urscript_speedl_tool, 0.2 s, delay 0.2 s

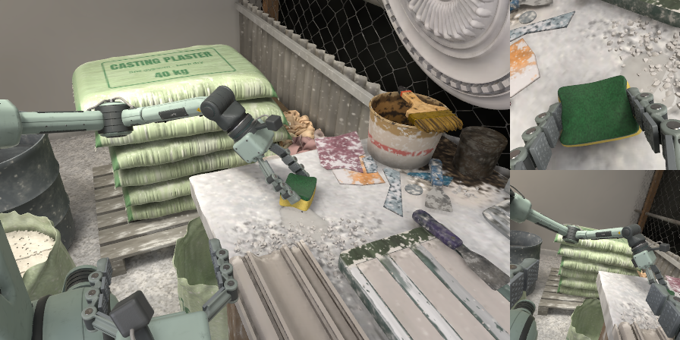R -112 361 323, -23 7 97, 97 -1 23, 116. L 93 533 678, 69 69 -24, -33 0 -94, 73. Camera 1320, 0 59 81, 100 0 0

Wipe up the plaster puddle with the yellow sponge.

speedl(in_tool([0.000, 0.000, 0.000, 0.00, 0.00, 0.00]), a=5) # right
rq_move(0) # right
speedl(in_tool([-0.027, 0.129, -0.011, 0.00, 0.00, 0.00]), a=5) # left
rq_move(97) # left
